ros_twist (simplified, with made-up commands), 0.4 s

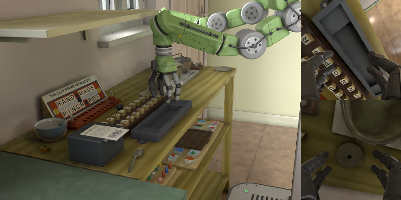R 632 -269 50, 0 0 -100, -27 96 0, 91, tips 19 -54 147, 18 53 147, -18 53 147, -18 -53 147. L 384 358 79, 0 0 -100, -82 57 0, 73, tips 19 45 146, 18 -44 146, -18 -44 146, -18 45 146. Base. Camera -61 1462 453, 39 -87 -31, -91 -40 -3

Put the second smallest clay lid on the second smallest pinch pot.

right_twist: {linear: {x: 0.001, y: -0.010, z: -0.012}, angular: {x: 0.01, y: 0.00, z: -0.01}}
right_gripper: {position: 0.091}
right_thumb: {thumb_x: 0.000, thumb_y: 0.000, thumb_z: 0.000}
right_index: {index_x: 0.000, index_y: 0.000, index_z: 0.000}
right_middle: {middle_x: 0.000, middle_y: 0.000, middle_z: 0.000}
right_ring: {ring_x: 0.000, ring_y: 0.000, ring_z: 0.000}
left_twist: {linear: {x: 0.000, y: 0.000, z: 0.000}, angular: {x: 0.00, y: 0.00, z: 0.00}}
left_gripper: {position: 0.074}
left_thumb: {thumb_x: 0.000, thumb_y: 0.000, thumb_z: 0.000}
left_index: {index_x: 0.000, index_y: 0.000, index_z: 0.000}
left_middle: {middle_x: 0.000, middle_y: 0.000, middle_z: 0.000}
left_ring: {ring_x: 0.000, ring_y: 0.000, ring_z: 0.000}
cmd_vel: {linear: {x: 0.000, y: 0.000}, angular: {z: 0.000}}
